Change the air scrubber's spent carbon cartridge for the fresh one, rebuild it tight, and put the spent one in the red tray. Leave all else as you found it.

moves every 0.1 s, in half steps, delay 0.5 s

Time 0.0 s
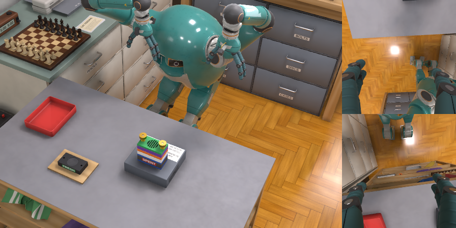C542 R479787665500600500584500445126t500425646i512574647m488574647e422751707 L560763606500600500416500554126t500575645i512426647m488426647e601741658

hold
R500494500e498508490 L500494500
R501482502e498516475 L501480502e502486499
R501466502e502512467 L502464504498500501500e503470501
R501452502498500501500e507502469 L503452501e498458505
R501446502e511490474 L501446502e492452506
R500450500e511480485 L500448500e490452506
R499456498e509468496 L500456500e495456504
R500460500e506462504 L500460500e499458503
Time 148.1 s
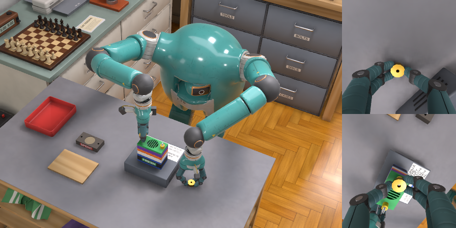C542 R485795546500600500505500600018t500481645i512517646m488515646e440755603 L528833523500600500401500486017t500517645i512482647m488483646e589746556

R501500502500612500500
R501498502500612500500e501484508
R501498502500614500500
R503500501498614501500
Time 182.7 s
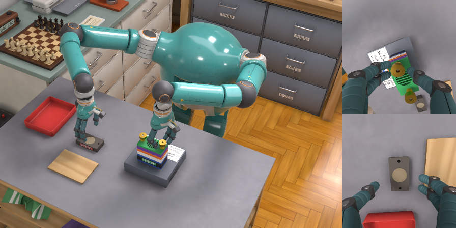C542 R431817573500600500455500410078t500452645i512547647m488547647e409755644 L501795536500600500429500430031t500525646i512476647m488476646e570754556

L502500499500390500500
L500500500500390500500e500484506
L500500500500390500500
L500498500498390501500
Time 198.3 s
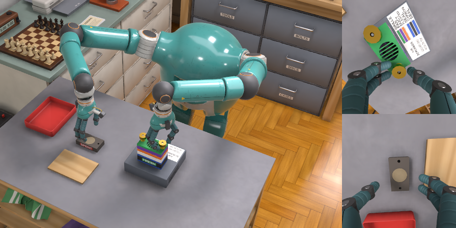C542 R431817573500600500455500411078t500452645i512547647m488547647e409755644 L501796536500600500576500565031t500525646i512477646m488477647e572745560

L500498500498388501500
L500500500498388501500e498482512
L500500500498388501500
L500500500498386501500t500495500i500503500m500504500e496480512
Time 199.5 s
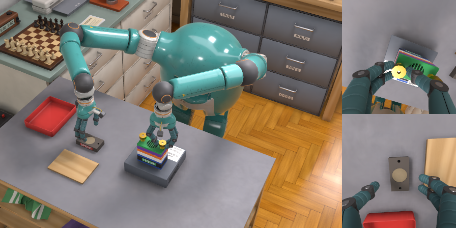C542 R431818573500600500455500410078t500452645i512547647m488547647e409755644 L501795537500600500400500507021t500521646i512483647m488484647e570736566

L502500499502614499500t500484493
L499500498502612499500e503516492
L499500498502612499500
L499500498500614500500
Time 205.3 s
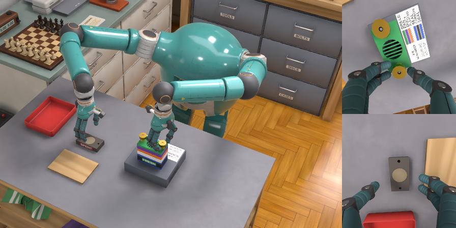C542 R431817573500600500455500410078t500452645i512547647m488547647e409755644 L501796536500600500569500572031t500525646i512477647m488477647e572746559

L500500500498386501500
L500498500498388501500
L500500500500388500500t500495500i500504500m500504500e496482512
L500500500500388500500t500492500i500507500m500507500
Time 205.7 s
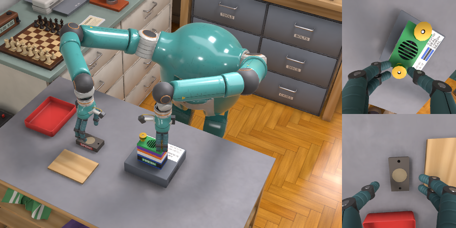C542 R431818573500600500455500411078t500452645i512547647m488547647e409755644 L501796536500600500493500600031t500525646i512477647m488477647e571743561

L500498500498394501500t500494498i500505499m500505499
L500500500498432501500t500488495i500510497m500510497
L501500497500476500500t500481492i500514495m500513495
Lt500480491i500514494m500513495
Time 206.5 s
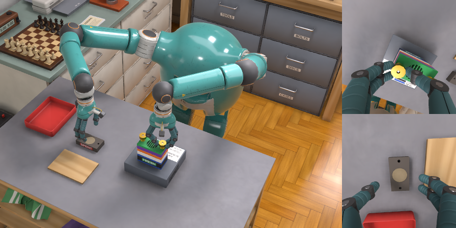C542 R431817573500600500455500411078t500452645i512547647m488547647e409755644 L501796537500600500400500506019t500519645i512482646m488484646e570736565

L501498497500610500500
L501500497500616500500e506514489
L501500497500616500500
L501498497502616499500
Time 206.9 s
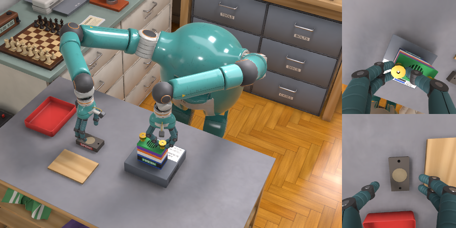C542 R431817573500600500455500410078t500452645i512547647m488547647e409755644 L501796537500600501401500511017t500518645i512483646m488485645e570736565

L498498496502616499500e501518491
L498500496503612501500
L499498498501602502500
L497498499500590500500e500508496
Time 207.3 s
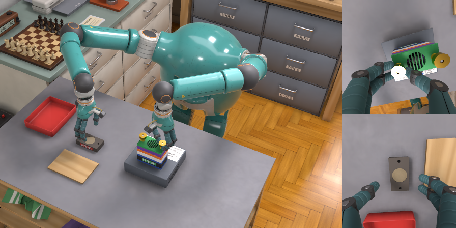C542 R431817573500600500455500411078t500452645i512547647m488547647e409755644 L501796537500600500438501578017t500518644i512483646m488485645e571739563

L497500499500584500500
L497498499500582500500
L497498499502582499500e497510497
L496498500502582499500
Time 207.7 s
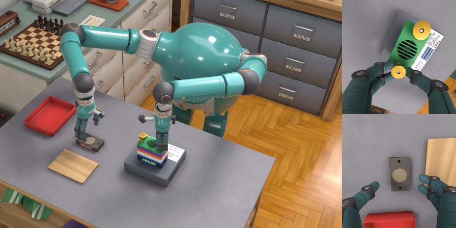C542 R431817573500600500455500410078t500452645i512547647m488547647e409755644 L502796537500600500514500599017t500518645i512483646m488485645e572743561

L496498500500584500500
L496498502501584502500e500508496
L496498502502582499500
L496498502502584499500
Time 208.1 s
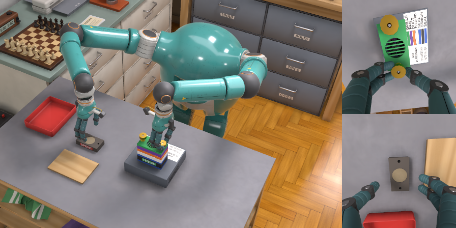C542 R431817573500600500455500411078t500452645i512547647m488547647e409755644 L502796536500600500569500573017t500518645i512483646m488485645e572745559

L496498502500584500500
L496498502501584502500e499504498
L497498503500582500500
L497498503502584499500
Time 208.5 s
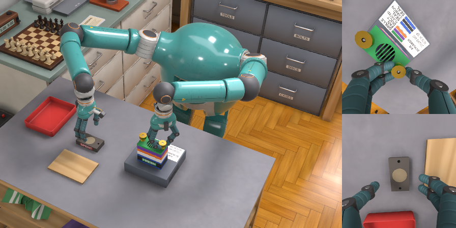C542 R431817573500600500455500411078t500452645i512547647m488547647e409755644 L502796536500600500599500515017t500518645i512483646m488485645e572748558

L499498503502584499500
L499498503500582500500e499504498
L499498503500582500500
L499498503500578500500
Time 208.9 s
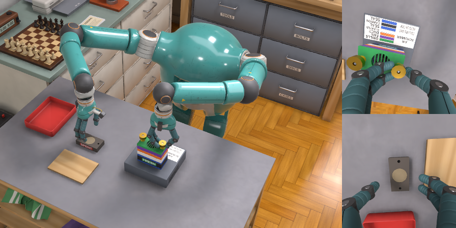C542 R431818573500600500455500410078t500452645i512547647m488547647e409755644 L502796536500600500590500456017t500518645i512483646m488485645e572750558

L499498503500560500500
L499498503500540500500
L501498502502530499500
L501498502500528500500
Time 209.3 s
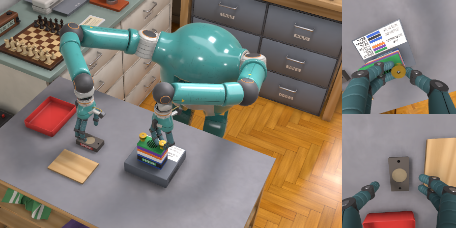C542 R431817573500600500455500411078t500452645i512547647m488547647e409755644 L501796536500600500549500413017t500518644i512483646m488486645e572751557

L501498502500526500500e501494502
L501498502500526500500
L501498502500528500500
L501498502500528500500
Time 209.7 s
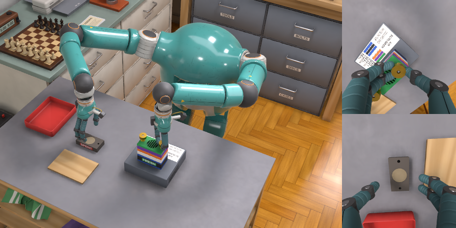C542 R431817573500600500455500411078t500452645i512547647m488547647e409755644 L501796536500600500519500402017t500518644i512483646m488486645e571753556

L501498502500526500500
L501498502500526500500
L501498502500528500500
L501498502500532500500
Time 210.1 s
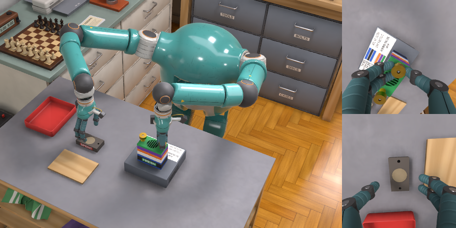C542 R431818573500600500455500411078t500452645i512547647m488547647e409755644 L501796536500600500500500400016t500518644i512483646m488486645e571753557

L501498502500550500500
L501498502502568499500e498500501
L503498501501578497500
L503498501500582500500
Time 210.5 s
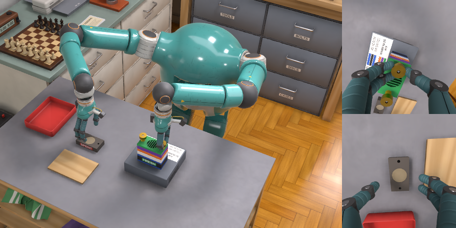C542 R431817573500600500455500411078t500452645i512547647m488547647e409755644 L501796536500600500480500402016t500518644i512483646m488486645e571753556

L502498499500582500500
L502498499500576500500
L502498499500548500500
L502498499500520500500
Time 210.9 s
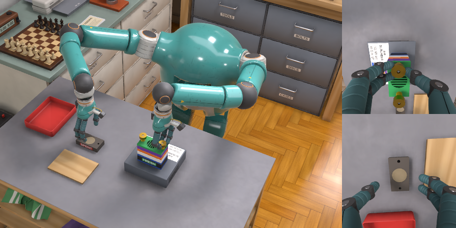C542 R431818573500600500455500411078t500452645i512547647m488547647e409755644 L501796536500600500438500422016t500518644i512483646m488486645e571754556

L500500500500500500500
Lt500481492i500516494
hold
hold
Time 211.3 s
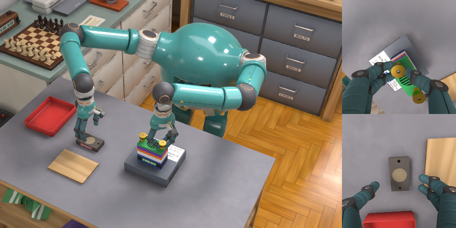C542 R431817573500600500455500411078t500452645i512547647m488547647e409755644 L501796537500600500409500459016t500518644i512483646m488486645e571756556

hold
Lt500483493i500515494m500509496
Lt500492498i500507498m500504499
Lt500501500i500499500m500499500
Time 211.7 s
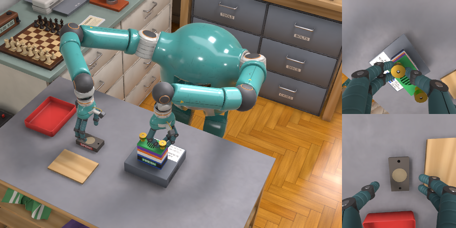C542 R431817573500600500455500411078t500452645i512547647m488547647e409755644 L501796537500600500408500461017t500518645i512482646m488486645e571757555

Lt500502500i500498500m500498500
Lt500503500i500498500m500497500
Li500497500m500497500
Lt500502500i500498500
Lt500501500
Lm500497500
Lt500501500i500499500m500496501
L500500500500498500500t500502500m500496501
L502500499500466500500i500499500m500497501
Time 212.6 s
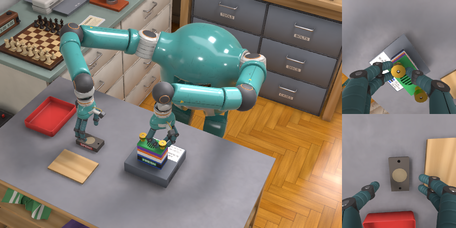C542 R431817573500600500455500411078t500452645i512547647m488547647e409755644 L501796537500600500408500461023t500521645i512479646m488483645e571756556

L502498499498422501500t500500501i500501501m500500501
L502498499498394501500t500491500i500509500m500504500e501488502
L502498499498390501500m500505500
L502498499500420500500t500499500i500505500m500505500
L502498499500464500500t500502500i500499500m500505500
Li500499500m500502500
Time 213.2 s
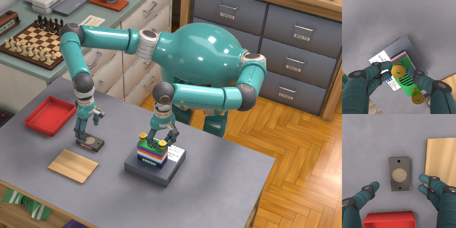C542 R431817573500600500455500410078t500452645i512547647m488547647e409755644 L501796537500600500422500438029t500524645i512477646m488478647e571756555

Lt500491497i500505498m500504498
Lt500486495i500510497m500508497
L500500500500508500500t500487496i500509497
L498500501500520500500t500487496i500510497m500509497
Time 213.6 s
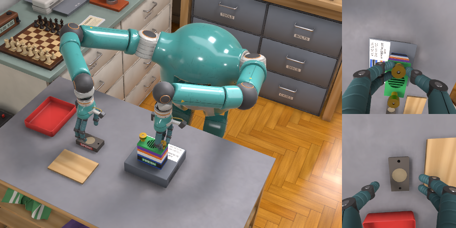C542 R431817573500600500455500411078t500452645i512547647m488547647e409755644 L502796536500600500466500406020t500520646i512484647m488482647e571755556

L498500501502528499500t500485494i500512496m500511496
L498500501502530499500t500483493i500513495m500512495
L499500503500530500500t500481492i500515494m500514494
L501500502500530500500t500480491i500517493m500515494e504498500
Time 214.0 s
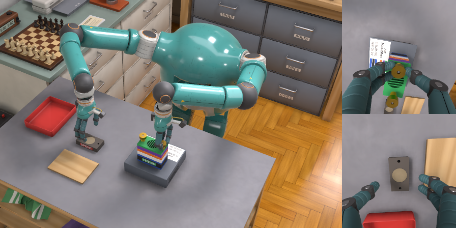C542 R431817573500600500455500411078t500452645i512547647m488547647e409755644 L502796536500600500465500406018t500519645i512484646m488483646e571755556

L500500500500498500500t500479491
hold
hold
hold
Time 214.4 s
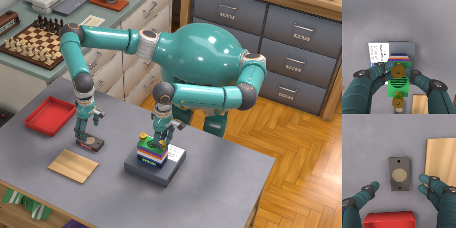C542 R431817573500600500455500411078t500452645i512547647m488547647e409755644 L501796536500600500449500414017t500518645i512484646m488484646e571756556

hold
R500516500 Lt500481492i500515494m500514495
R500534500 Lt500491497i500507498m500506498
R498556501 Lt500501500i500499500m500499500
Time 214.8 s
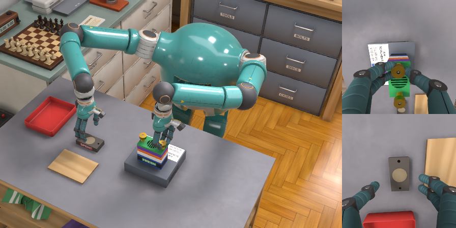C542 R431817573500600500455500411078t500452645i512547647m488547647e409755644 L501796536500600500448500415016t500518645i512485646m488484646e571755556

R497566499t500505500i500496500m500496500 L500498500t500502500i500498500m500498500
R499558498t500506500i500495500m500495500 L500488500500498500500t500503500i500497500m500497500
R500538500t500509500i500491500m500492500 L503472501500496500500t500503500i500497500m500497500
R500518500t500512500i500488500m500488500 L513452499500490500500t500509500i500490500m500491500
Rt500511500i500488500m500488500 L526440496500486500500t500503500i500495500m500496500e513458512
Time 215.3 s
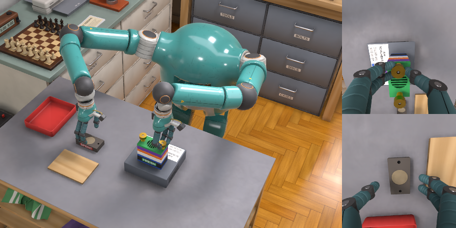C542 R431822573500600500455500410078t500452645i512547647m488547647e409756644 L501796536500600500448500415017t500518645i512484646m488483646e571755556

Rt500503500i500498500m500497500 L556448488500482500500t500510500i500489500m500490500e547450509
Rt500505499i500496499m500496499 L584466483500482500500t500515500i500484500m500484500e581460501
Rt500514497i500490498m500491498 L602478480500482500500t500522500i500477500m500477500e595480495
Rt500522494i500483496m500484496 L606480480500482500500e598492496
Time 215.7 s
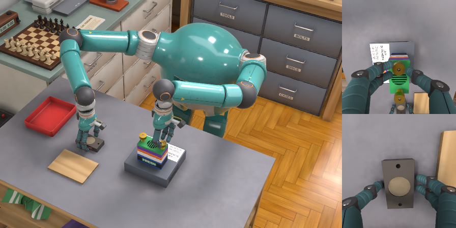C542 R430833573500600500455500411060t500461645i512538647m488539647e408760643 L502790536500600500451500413028t500524646i512479647m488478646e571753557

Rm500484497 L602484480502484499500m500490500e589498500
R500500500t500522493i500481496m500482496 L588486483502486499500e576498506
Rt500522494 L565490489500488500500e554490510
L540492492e533484512
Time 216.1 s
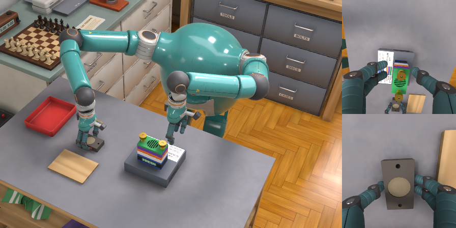C542 R431833573500600500455500411051t500466645i512534646m488534647e408761643 L515782534500600500461500408053t500536646i512466647m488466647e580745558

L517496495500498500500e514488507
hold
hold
hold
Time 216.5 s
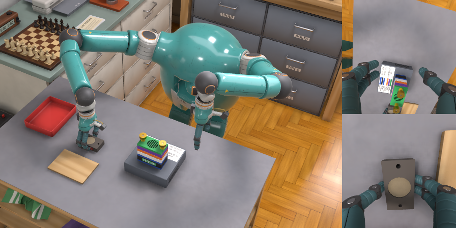C542 R431833572500600500455500411048t500468645i512533646m488533646e408761643 L537779529500600500473500404079t500549646i512452647m488452647e602743558

R500482500
R499462503
R494432507
R484414513e502470525
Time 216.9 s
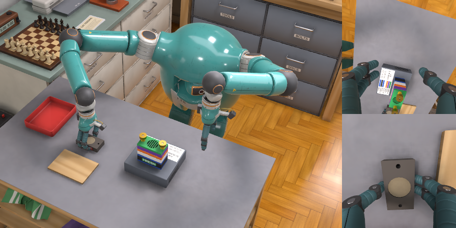C542 R431833572500600500455500411048t500468645i512533646m488533646e408761643 L539778529500600500474500403079t500549646i512452647m488452647e604742559

R458424535
R430454557500498500500
R410478572
R400492578500498500500
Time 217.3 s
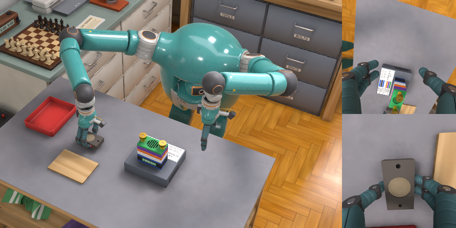C542 R430826573500600500455500410048t500468645i512533646m488533646e408759644 L539778529500600500474500403079t500549646i512452647m488452647e604742559

R399496581
R401496580503496501500
R406498576
R414498570
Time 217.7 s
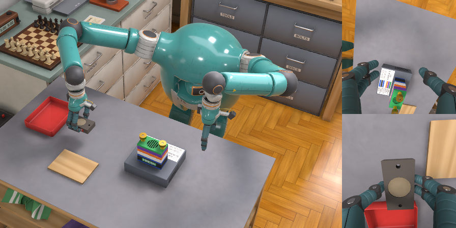C542 R417814584500600499456500410048t500468645i512533646m488533646e406756658 L539778529500600500474500403079t500549646i512452647m488452647e604742559

R435498553500498500500
R459498532
R480500515
hold
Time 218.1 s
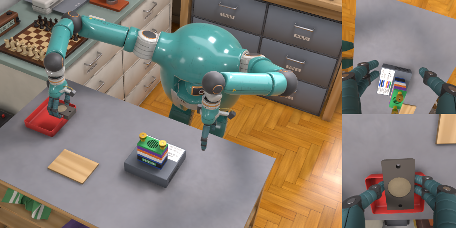C542 R398813599500600500458500409048t500468645i512533646m488533646e404759672 L539778529500600500474500403079t500549646i512452647m488452647e604742559

hold
hold
R501512497
R501530493
